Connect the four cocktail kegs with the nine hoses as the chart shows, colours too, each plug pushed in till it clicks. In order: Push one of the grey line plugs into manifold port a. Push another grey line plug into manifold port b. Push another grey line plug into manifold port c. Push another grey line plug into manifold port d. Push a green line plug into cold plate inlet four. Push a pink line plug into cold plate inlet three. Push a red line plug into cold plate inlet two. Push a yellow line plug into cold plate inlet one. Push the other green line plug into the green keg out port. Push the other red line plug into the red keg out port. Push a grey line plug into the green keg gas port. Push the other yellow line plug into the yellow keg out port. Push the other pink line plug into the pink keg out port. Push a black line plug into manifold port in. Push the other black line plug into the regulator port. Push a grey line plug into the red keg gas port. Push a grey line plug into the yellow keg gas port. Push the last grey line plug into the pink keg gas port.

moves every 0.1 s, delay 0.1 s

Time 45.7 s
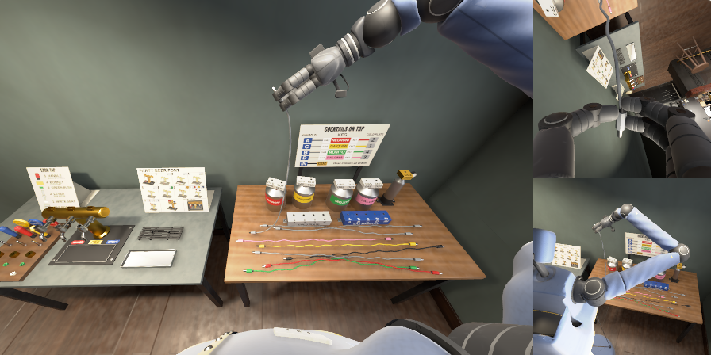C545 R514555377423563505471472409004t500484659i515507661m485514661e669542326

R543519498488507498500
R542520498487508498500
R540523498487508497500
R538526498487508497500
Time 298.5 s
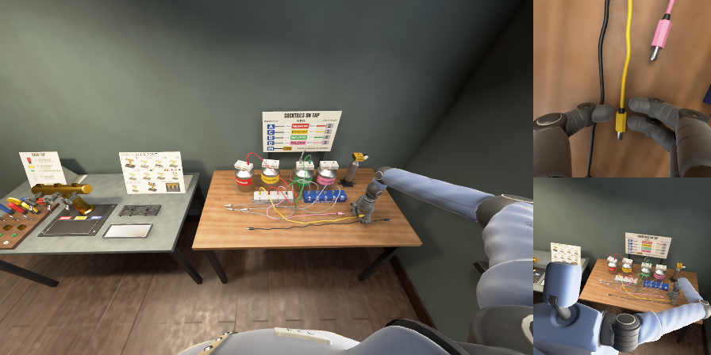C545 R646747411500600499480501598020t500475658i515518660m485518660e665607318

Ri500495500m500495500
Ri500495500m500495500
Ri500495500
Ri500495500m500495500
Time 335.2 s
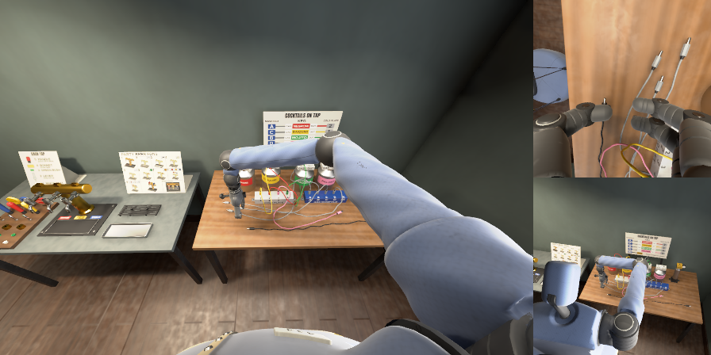C545 R466714396504600501494499600028t500474659i515524660m485524660e562591375

R537485464498498500500e537477502
R543487471498498499500e541481499
R548490478498498499500e547489495
R550492485498498500500e551493492
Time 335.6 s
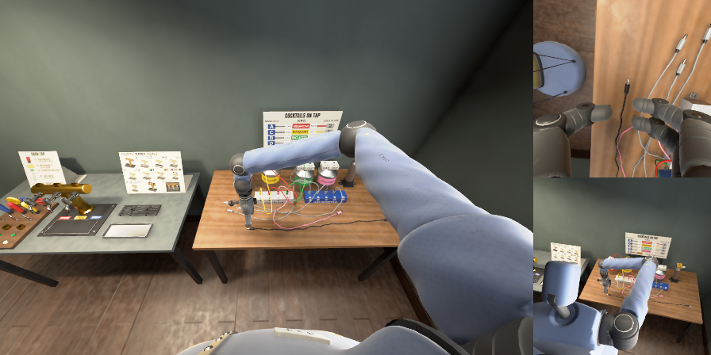C545 R482708382504600501491499600028t500474659i515524660m485524660e579583375

R552493489499498500500e553494489
R553494494499498500500e551493487
R553494497499498500500e551491485
R553495499499498500500e549491483
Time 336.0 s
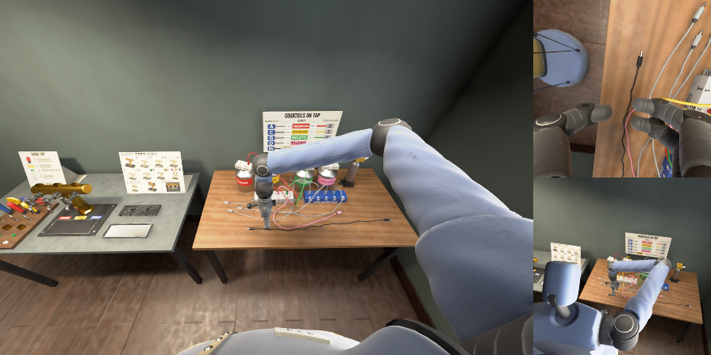C545 R504705377503600501487500599028t500474659i515524660m485524660e602579371

R552495501499498500500
R552496503499498500500
R553497504500498500500
R553496504500497500500e545492475
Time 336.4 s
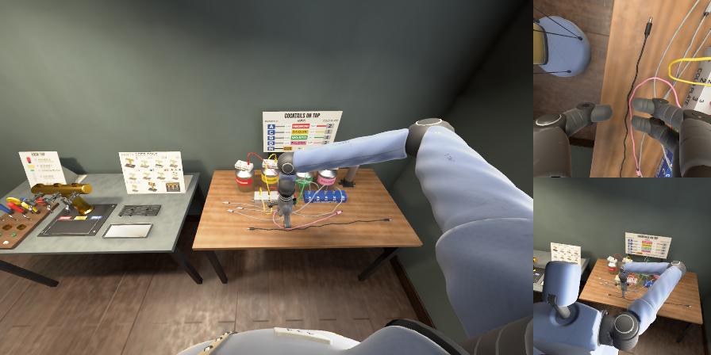C545 R528704378502600500484501599028t500474659i515524660m485524660e624575363

R553496505e542488475
R552496506500498500500
R551496506500497500500
R552496506
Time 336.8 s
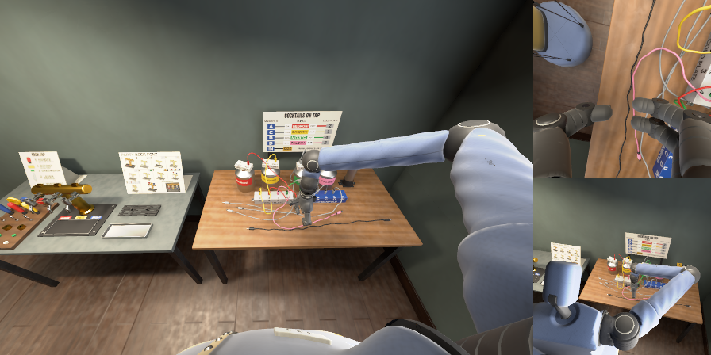C545 R551703381502600500481500598028t500474659i515524660m485524660e643571351

R552496507500498500500e534493471
R552497507500498500500e531491472
R552498508500498500500e530499470
R551498509500498500500
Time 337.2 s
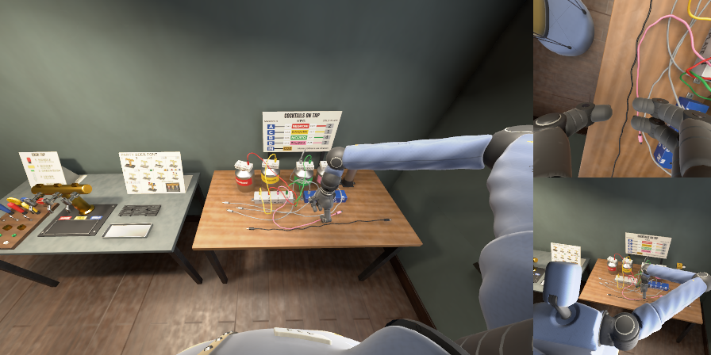C545 R571702385501600500477500597028t500474659i515524660m485524660e658568339

R552499510500498500500
R551499512501498500500
R550500513501498499500
R549501515500498499500e512495485
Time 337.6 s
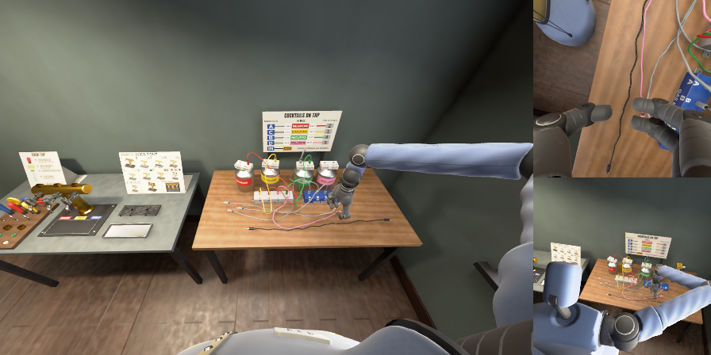C545 R597702390500600500474500597028t500474659i515524660m485524660e669568326

R549502518500498500500
R547505522501498500500
R544510524501498500500
R537517528
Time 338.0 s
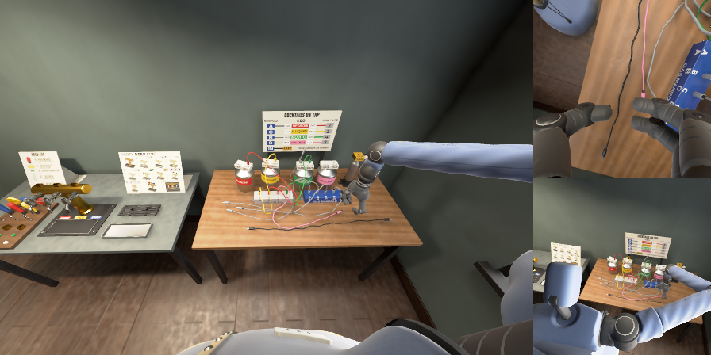C545 R618703399500600500471500596028t500474659i515524660m485524660e674566320

R529523531500498499500e485511518
R516527532501498499500e479513525
R503528530e475516529
R496525524501499499500e477518523
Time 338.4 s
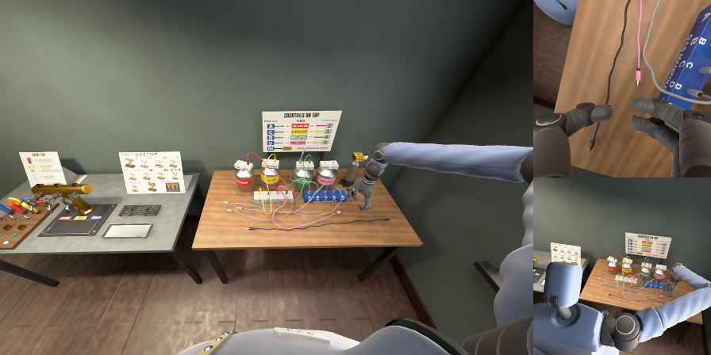C545 R631714412499600499468501595028t500474659i515524660m485524660e668571327

R495520517e480516519
R496510509
R498502501
hold
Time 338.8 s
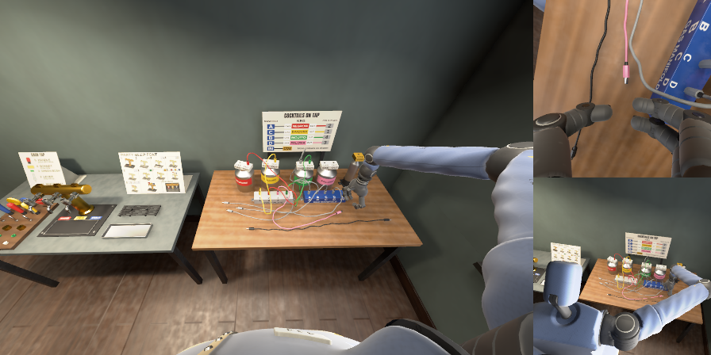C545 R630723420500600499467501594028t500474659i515524660m485524660e661576334

hold
hold
hold
hold
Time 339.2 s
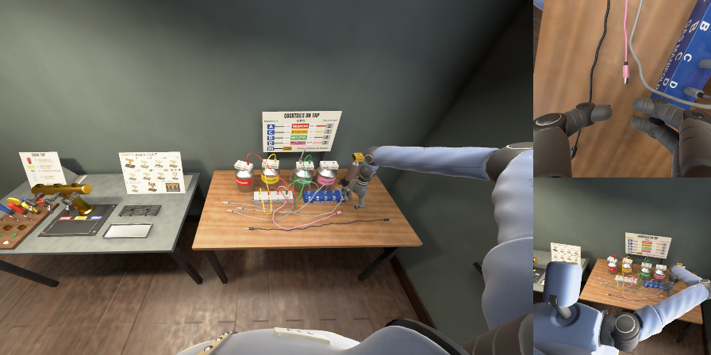C545 R630723421500600500467500594028t500474659i515524660m485524660e661576334

R507505495501503500500
R514513491501507500500
R515523489500511501500
R511529491500514500500
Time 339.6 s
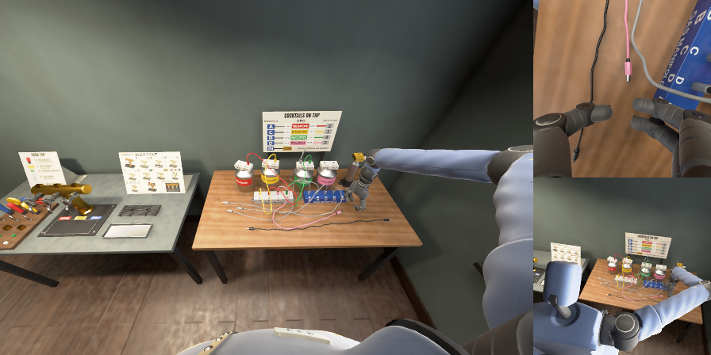C545 R634727419500600500472500596028t500474659i515524660m485524660e663578332

R506528494501512500500
R499523497501508500500
R490516498500503500500
R482509500500498500500e488507510
